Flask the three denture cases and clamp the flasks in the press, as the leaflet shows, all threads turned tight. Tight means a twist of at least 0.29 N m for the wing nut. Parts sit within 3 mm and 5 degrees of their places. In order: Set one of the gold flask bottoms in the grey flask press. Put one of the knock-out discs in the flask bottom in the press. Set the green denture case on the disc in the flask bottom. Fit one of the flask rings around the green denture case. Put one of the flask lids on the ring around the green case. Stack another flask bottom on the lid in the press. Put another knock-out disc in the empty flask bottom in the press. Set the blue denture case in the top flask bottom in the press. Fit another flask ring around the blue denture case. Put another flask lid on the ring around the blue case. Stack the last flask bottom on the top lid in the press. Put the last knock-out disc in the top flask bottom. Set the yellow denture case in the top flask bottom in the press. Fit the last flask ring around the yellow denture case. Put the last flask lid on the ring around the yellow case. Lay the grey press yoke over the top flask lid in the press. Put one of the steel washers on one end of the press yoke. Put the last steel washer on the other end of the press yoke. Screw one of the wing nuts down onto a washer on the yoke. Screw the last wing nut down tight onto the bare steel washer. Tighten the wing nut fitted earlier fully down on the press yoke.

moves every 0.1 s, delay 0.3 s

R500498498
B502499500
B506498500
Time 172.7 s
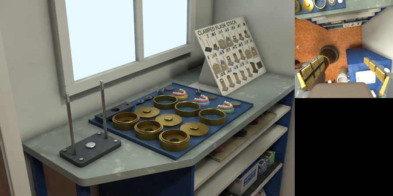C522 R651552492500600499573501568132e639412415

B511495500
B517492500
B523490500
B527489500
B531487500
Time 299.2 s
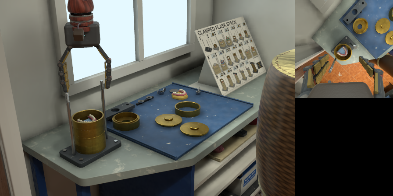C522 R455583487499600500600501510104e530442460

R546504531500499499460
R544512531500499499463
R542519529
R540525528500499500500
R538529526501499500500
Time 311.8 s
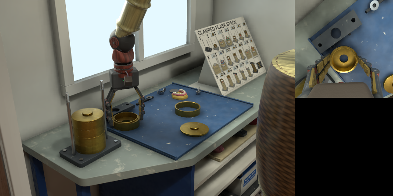C522 R477633524500600500596500527095e527477489

R499463499500501501500
R499448496
R497442493500501500500
R495441491500502500500
R493443489
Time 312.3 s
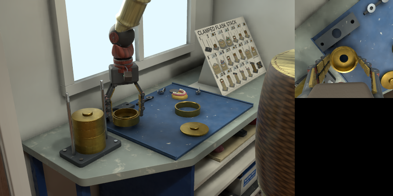C522 R477624523500600500597500526095e530466486

R493443488500502500500
R493443488
R494443489500502500500
R493443487499502500500
R491446484499502500500
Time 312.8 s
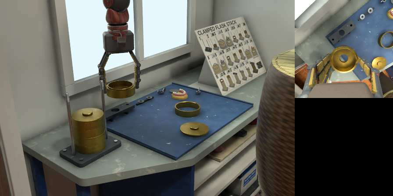C522 R473596518500600500597500523095e536447477

R485456475500502500500
R479469464
R474483457500501500500
R473493455500502500500
R476504457
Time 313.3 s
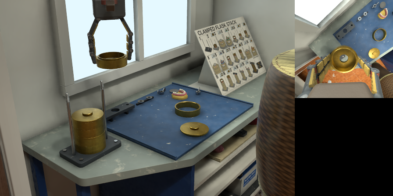C522 R467571508500600500598500520095e540435466

R479512464499501501500
R487528477499501501500
R495541490
R501547498
R501543501
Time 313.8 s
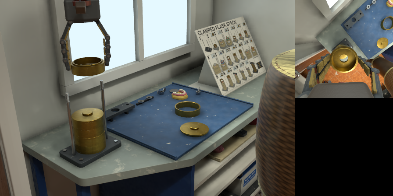C522 R452574486501600500599499517095e531441458

R502532501
R503519501
R502505501
hold
hold
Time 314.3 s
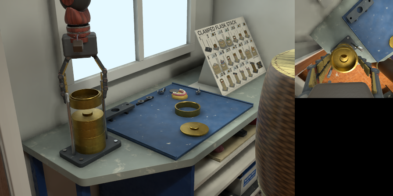C522 R451598485501600500599499517095e523453460

hold
hold
R501496500
hold
hold
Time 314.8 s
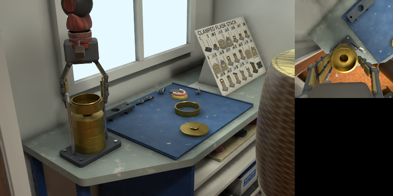C522 R452599485500600500599500517095e523454460

hold
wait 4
R501500500
R502505500
R502506500
R501503500500501501500
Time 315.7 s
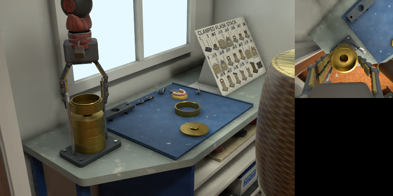C522 R451599485500600500599500517095e522454460

R502502500
R503502500
hold
R501497500
hold
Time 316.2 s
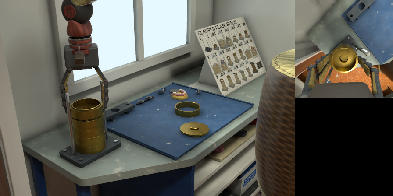C522 R451604485500600500599500516095e521457461

hold
R502499500500500500510
R502499500500500500508
hold
hold
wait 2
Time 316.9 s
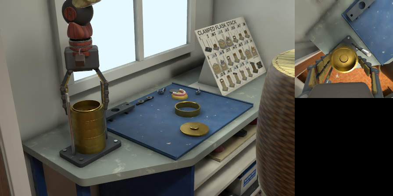C522 R451604485500600500599500516096e521457461

R502494499
R502485499
R502472500
R503459501
R505451505500502500460
